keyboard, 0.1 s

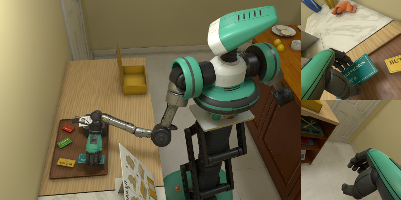R 534 1104 1604, -19 97 17, -72 -26 64, 42, tips 15 19 124, 21 75 126, 4 75 126, -13 75 122, -27 77 110. L -292 1175 890, -12 99 -2, -2 1 100, 52, tips 16 -16 125, 21 -83 126, 4 -83 126, -12 -83 121, -27 -79 109. Base. Camera 2126, 0 66 75, 100 0 0

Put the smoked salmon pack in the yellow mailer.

R> x1 L> a3 r6 w16 i1 e4 j1 x15
